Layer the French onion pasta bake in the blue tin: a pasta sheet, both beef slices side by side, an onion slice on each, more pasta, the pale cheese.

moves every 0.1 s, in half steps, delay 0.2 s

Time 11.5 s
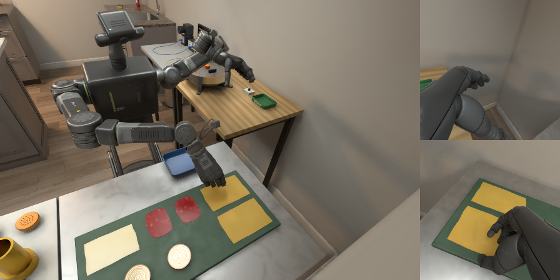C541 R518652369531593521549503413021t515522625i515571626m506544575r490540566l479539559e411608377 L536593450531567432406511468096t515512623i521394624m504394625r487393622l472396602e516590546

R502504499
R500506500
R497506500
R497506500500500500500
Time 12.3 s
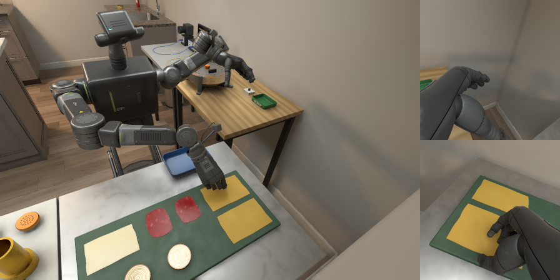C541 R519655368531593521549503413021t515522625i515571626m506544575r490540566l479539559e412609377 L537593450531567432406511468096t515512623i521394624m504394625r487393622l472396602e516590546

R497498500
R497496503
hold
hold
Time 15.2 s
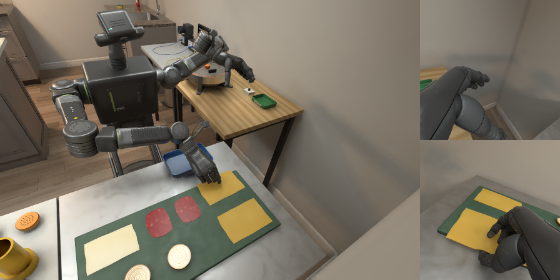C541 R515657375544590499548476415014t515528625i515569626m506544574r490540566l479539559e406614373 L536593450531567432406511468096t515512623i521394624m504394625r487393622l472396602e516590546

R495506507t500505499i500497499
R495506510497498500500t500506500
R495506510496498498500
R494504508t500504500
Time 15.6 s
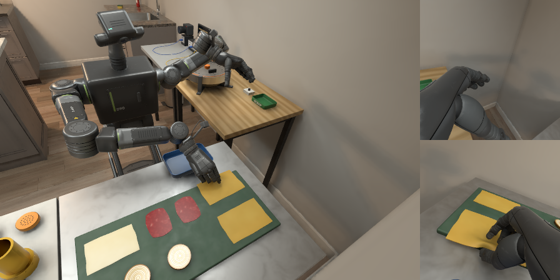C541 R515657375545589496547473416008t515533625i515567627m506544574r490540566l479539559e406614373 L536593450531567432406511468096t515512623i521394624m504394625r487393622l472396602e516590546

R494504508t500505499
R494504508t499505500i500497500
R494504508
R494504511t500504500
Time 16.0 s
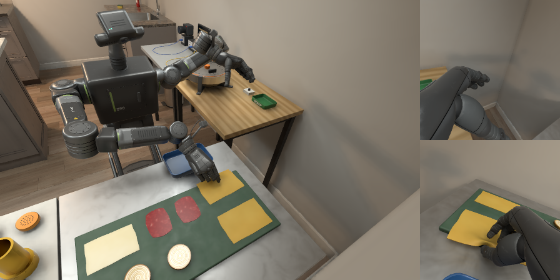C541 R514658376546589495547470417003t515539624i515569626m506544575r490540566l479539559e406615373 L536593450531567432406511468096t515512623i521394624m504394625r487393622l472396602e516590546

R494504511t500506500
R494504508
hold
Rt501505498i502487498m500500499r500500499
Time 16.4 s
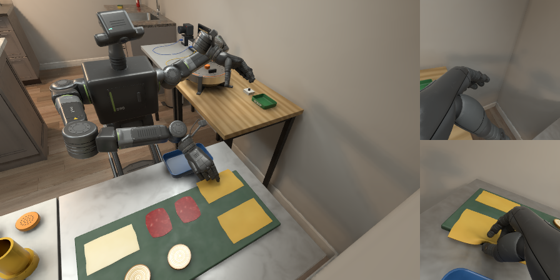C541 R514658378546589495547470417000t515544625i514571627m506544575r490540566l479539559e405615373 L536593450531567432406511468096t515512623i521394624m504394625r487393622l472396602e516590546

R497504503t501508497i502483497m500500497r500500497l500500497
Rl501500497
Rt500505498i501487497m500500497r500500497
R497506505t500507498i501486496m500500497r500500497l501501498
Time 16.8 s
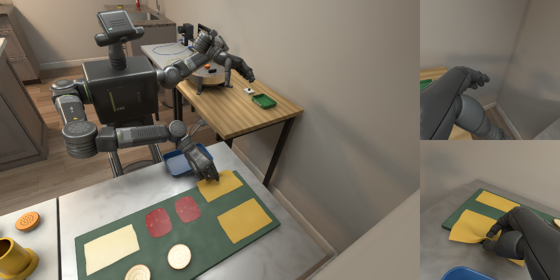C541 R514657378546588495547470417000t516550623i515565626m506544573r490540564l478539558e405614373 L536593450531567432406511468096t515512623i521394624m504394625r487393622l472396602e516590546

R494504508t501513495i503480494m500500497l500500498
R492504512t502517493i504476492m500500497r500500497l500500498
R492504509i504476491m500500497r500500497l500500498
R495502507t502517492m500500497l500501498
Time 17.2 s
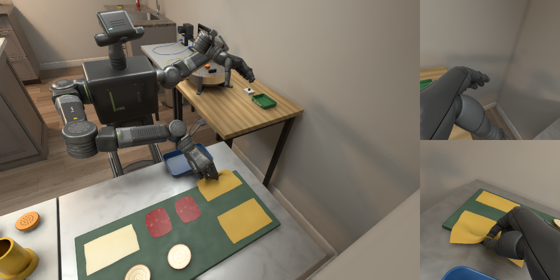C541 R513657378546589495547470417000t515550624i515565626m506545569r490540561l479540555e405614372 L536593450531567432406511468096t515512623i521394624m504394625r487393622l472396602e516590546

R498492501i504476491m500500497r500501498l500501498
R499480498500502500500m500500497r500501498l500501498
R500458494499502498500m500500497
R500440494496502498500m500500497r500501499l500501499
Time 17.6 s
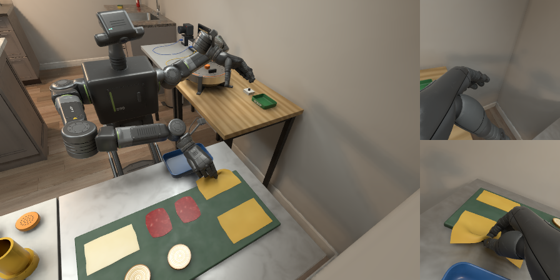C541 R513657379546589495547471417000t516550623i516564626m507545566r490541558l478541552e405613372 L537593450531567432406511468096t515512623i521394624m504394625r487393622l472396602e516590546

R499422493496504498500
R496406495495504497500r499501499
R484398503495506497500r499501499
R469396513492506497500
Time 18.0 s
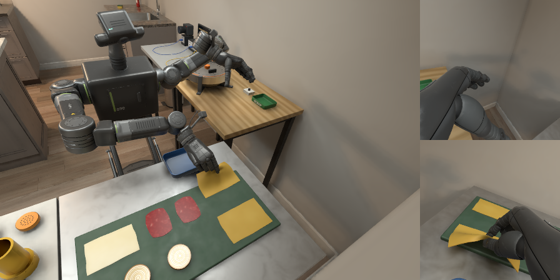C541 R513644378547588492545468417000t517550623i517564626m507545563r490541557l478542551e405605373 L537593450531567432406511468096t515512623i521394624m504394625r487393622l472396602e516590546

R450416531492506497500r500501499
R430436545493504495500
R423468554495504497500
R423494554496504498500
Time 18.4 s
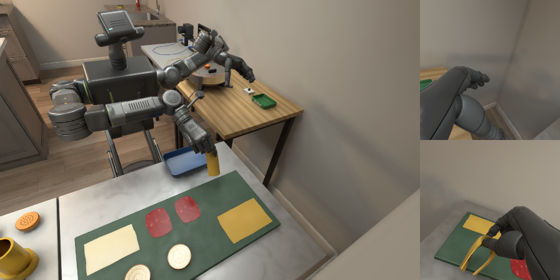C541 R506625382549586485541463417000t517550623i517564626m506545563r490542556l478542551e400594372 L537593450531567432406511468096t515512623i521394624m504394625r487393622l472396602e516590546

R437512547
R449518536
R466518522
R479514513
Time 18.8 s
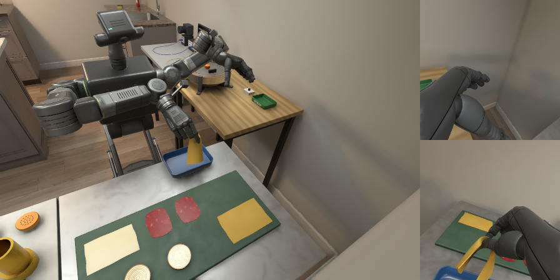C541 R492623392550585482538460417000t517550623i517564626m506545563r490543556l478542551e396592371 L536593450531567432406511468096t515512623i521394624m504394625r487393622l472396602e516590546

R490506506
hold
hold
hold
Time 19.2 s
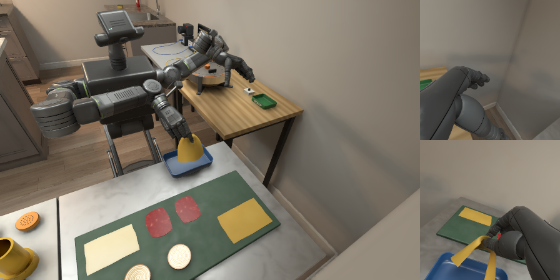C541 R488626394549585482539460417000t517550623i517564626m506545563r490543556l478542551e396593370 L536593450531567432406511468096t515512623i521394624m504394625r487393622l472396602e516590546

hold
hold
hold
hold
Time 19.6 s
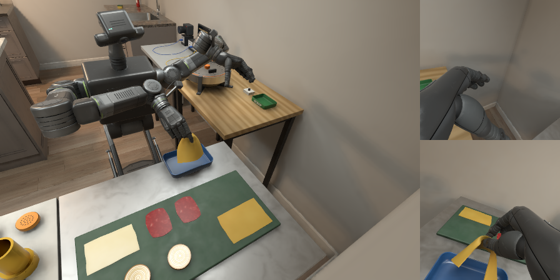C541 R488626394549585482539460417000t517550623i517564626m506545563r490543556l478542551e396593370 L536593450531567432406511468096t515512623i521394624m504394625r487393622l472396602e516590546

hold
hold
hold
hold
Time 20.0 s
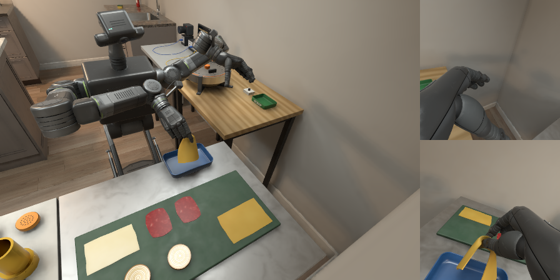C541 R488626394549585482539460417000t517550623i517564626m506545563r490543556l478542551e396593370 L536593450531567432406511468096t515512623i521394624m504394625r487393622l472396602e516590546

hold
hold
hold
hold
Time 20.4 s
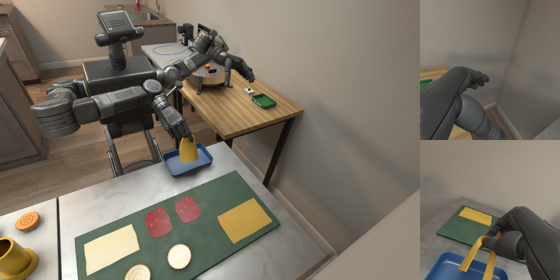C541 R488626394549585482539460417000t517550623i517564626m506545563r490543556l478542551e396593370 L536593450531567432406511468096t515512623i521394624m504394625r487393622l472396602e516590546

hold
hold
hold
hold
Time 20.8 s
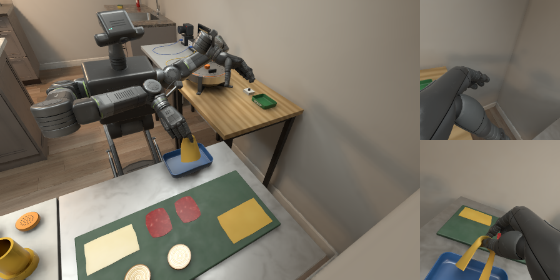C541 R488626394549585482539460417000t517550623i517564626m506545563r490543556l478542551e396593370 L536593450531567432406511468096t515512623i521394624m504394625r487393622l472396602e516590546

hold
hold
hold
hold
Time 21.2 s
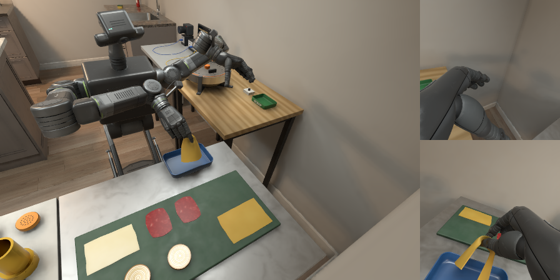C541 R488626394549585482539460417000t517550623i517564626m506545563r490543556l478542551e396593370 L536593450531567432406511468096t515512623i521394624m504394625r487393622l472396602e516590546

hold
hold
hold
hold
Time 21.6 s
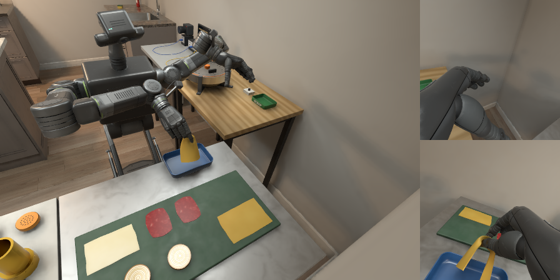C541 R488626394549585482539460417000t517550623i517564626m506545563r490543556l478542551e396593370 L536593450531567432406511468096t515512623i521394624m504394625r487393622l472396602e516590546

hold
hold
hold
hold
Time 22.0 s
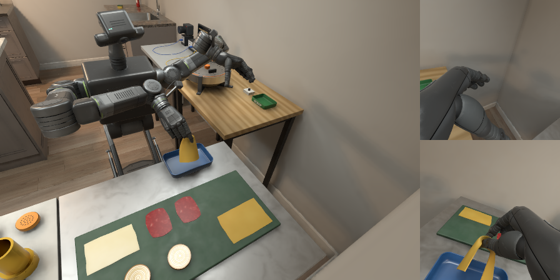C541 R488626394549585482539460417000t517550623i517564626m506545563r490543556l478542551e396593370 L536593450531567432406511468096t515512623i521394624m504394625r487393622l472396602e516590546

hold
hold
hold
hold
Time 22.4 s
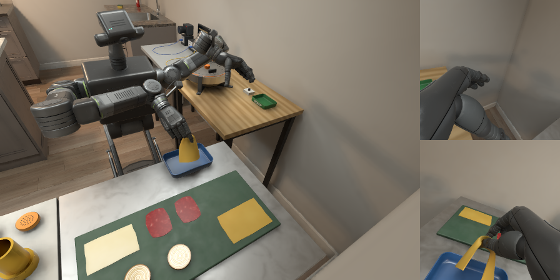C541 R488626394549585482539460417000t517550623i517564626m506545563r490543556l478542551e396593370 L536593450531567432406511468096t515512623i521394624m504394625r487393622l472396602e516590546

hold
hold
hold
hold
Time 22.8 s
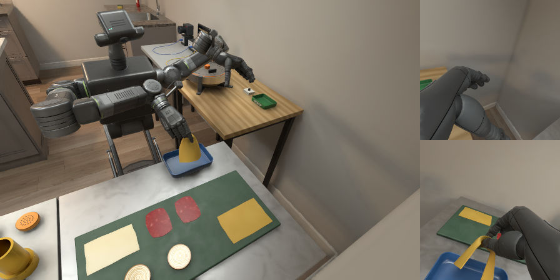C541 R488626394549585482539460417000t517550623i517564626m506545563r490543556l478542551e396593370 L536593450531567432406511468096t515512623i521394624m504394625r487393622l472396602e516590546

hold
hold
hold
R498512501499502498500
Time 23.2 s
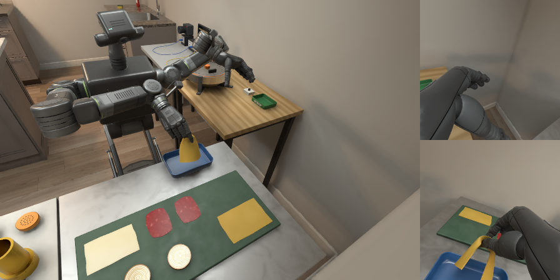C541 R488626394549585482539460417000t517550623i517564626m506545563r490543556l478542551e396593370 L536593450531567432406511468096t515512623i521394624m504394625r487393622l472396602e516590546

R498528501
R498542501
R498550501
R495548504499500498500e511534498
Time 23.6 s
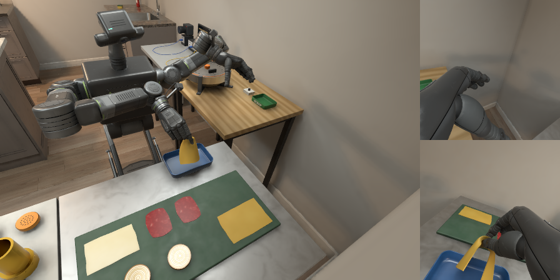C541 R489630394550585481538460417000t517550623i517564626m506545563r490543556l478542551e397595370 L536593450531567432406511468096t515512623i521394624m504394625r487393622l472396602e516590546

R492542509
R488538516
R486536520
R486534523
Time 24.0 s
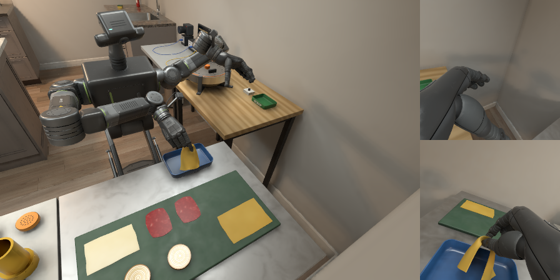C541 R488640395550584481537459417000t517550623i517564626m506545563r490543556l478542551e399601370 L536593450531567432406511468096t515512623i521394624m504394625r487393622l472396602e516590546

R486534523
R484532522
R486532520
R489528518
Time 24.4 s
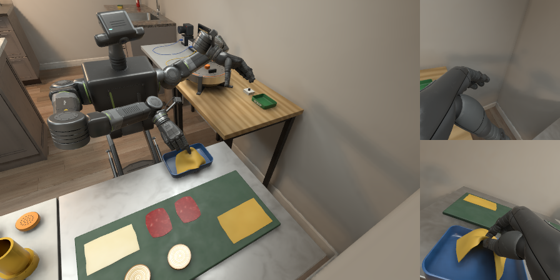C541 R486647400550584481537459417000t517550623i517564626m506545563r490543556l478542551e401604371 L536593450531567432406511468096t515512623i521394624m504394625r487393622l472396602e516590546

R491524514e512502508
R492512507e508494506
hold
hold
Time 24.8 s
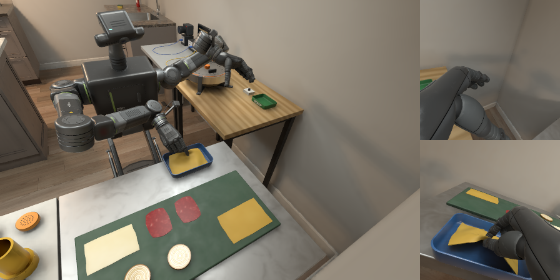C541 R483654403550584481537459417000t517550623i517564626m506545563r490543556l478542551e404606372 L536593450531567432406511468096t515512623i521394624m504394625r487393622l472396602e516590546

hold
hold
R498498501
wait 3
R499496496t500514494i502479492r500500501
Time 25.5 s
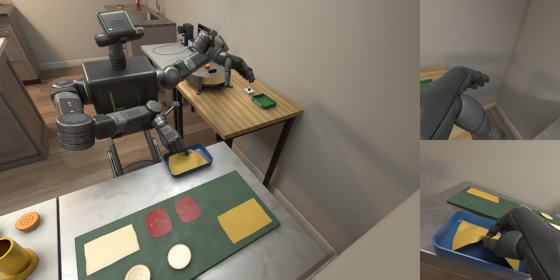C541 R483654404550584481537459417000t517550623i517564626m506545563r490543556l478542551e404606372 L536593450531567432406511468096t515512623i521394624m504394625r487393622l472396602e516590546

R499492493t499500499i500487496m500500502r500499504l500500502
R499488496t499484501i499498499m500500506r500498508l501497505
R496486501t500481501i500502500m500499506r500499506l501497507
R494482508t499480500e504482505
R491480514t499489500m500500502r500500502l500500504e507474508
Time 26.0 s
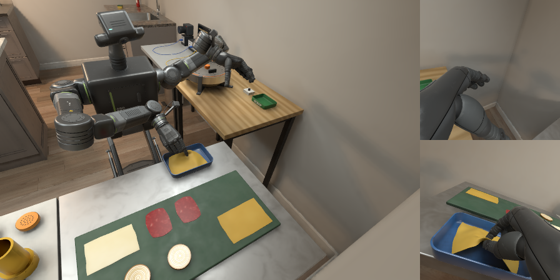C541 R483653403550584481538459417000t516545624i515561625m507545566r490541560l478541553e403605372 L536593450531567432406511468096t515512623i521394624m504394625r487393622l472396602e516590546

R490474516t499496500m500500502r500500502l500500502e508462512
R488470516m500500502e505462512
R488462516t500501500m500500502r500500501e503464513
R489458512m500500502r500499501e498460510
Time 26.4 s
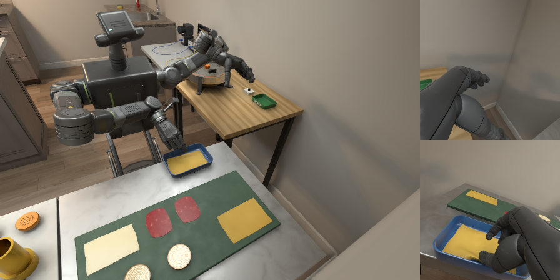C541 R482649405550584481538459417012t515527624i516565626m507544570r490541564l478539559e404600373 L536593450531567432406511468096t515512623i521394624m504394625r487393622l472396602e516590546

R495458488505498503500e477452501
R501464459510498505500m500500502e453462483
R506468428514498507500
R508476411518496508500m500499501
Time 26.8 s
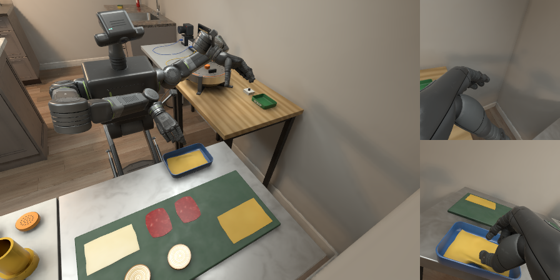C541 R481640406549586483539461416012t515528624i516565626m507544573r490540566l478539560e399590373 L537593451531567432406511468096t515512623i521394624m504394625r487393622l472396602e516589546

R510482399521494509500
R512490394521494509500
R512500392520496511500e449534472
R510510393520496511500
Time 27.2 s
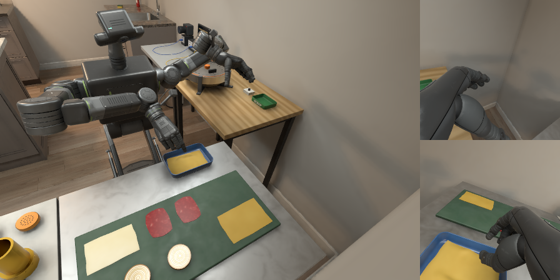C541 R483636390545589494542473414011t515528624i516565626m507543574r490540566l478539560e387590367 L536593450531567432406511468096t515512623i521394624m504394625r487393622l472396602e516589546

R510520393519496510500
R510526399518496508500
R509538410518496508500
R507546422518496508500
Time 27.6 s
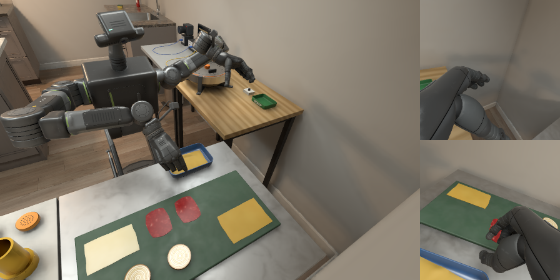C541 R485638368537592509547490412011t515528624i516565626m507543574r490540566l478539560e379597363 L536593450531567432406511468096t515512623i521394624m504394625r487393622l472396602e516590546

R504546444
R503544460504498502500
R500534479
R498522489500500500500
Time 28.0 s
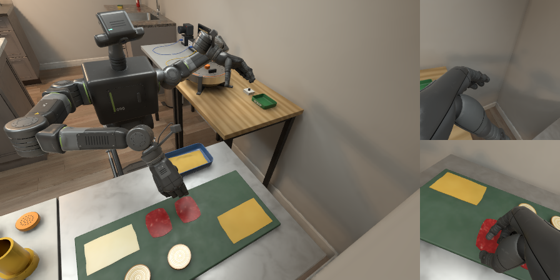C541 R487649351531593521550503413011t515528624i516565626m507543574r490540566l478539560e380605361 L537593450531567433406511468096t515512623i521394624m504394625r487393622l472396602e516590546

R497508497
hold
hold
hold
